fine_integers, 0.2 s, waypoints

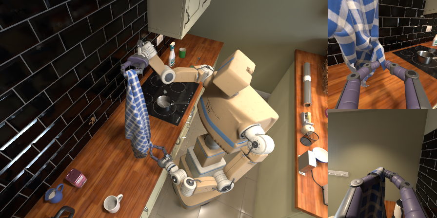R 559 -47 1716, 58 80 17, 81 -59 0, 0, tips 0 -4 145, 0 7 148. L 480 5 1153, 31 -94 -10, -95 -31 0, 9, tips 0 12 146, 0 -13 146. Camera 625 515 2165, -24 -60 -77, -94 34 3
55907,-4737,171576,-14827,-7594,-17691,0,0,-364,14520,0,687,14765,47961,516,115265,15274,-11017,13770,877,0,1208,14621,0,-1329,14649

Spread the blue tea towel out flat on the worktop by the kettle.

55925,-4682,171578,-14969,-7471,-17726,4,0,2005,13048,0,-3181,12030,47983,553,115259,15275,-11013,13773,12,0,708,14621,0,-829,14649
